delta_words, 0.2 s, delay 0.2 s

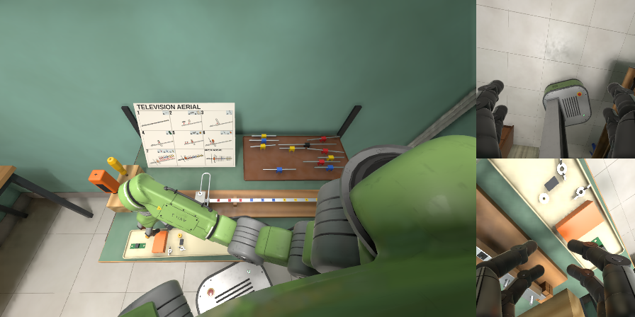R -285 681 196, -15 99 -1, -56 -10 -82, 37, tips 19 -30 147, 18 23 147, -18 23 147, -18 -24 147. L -484 630 -310, 0 100 0, -15 0 99, 126, tips 18 74 147, 18 -74 147, -18 -74 147, -18 74 147. Base. Head -25 55. Camera 764, 0 82 57, 100 0 0

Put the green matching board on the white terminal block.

R left 53 down 9 near 34 tipaway 3 ccw 19 tipleft 4 close 10t500508500i500498500m500498500r500503500 L right 0 B500500500
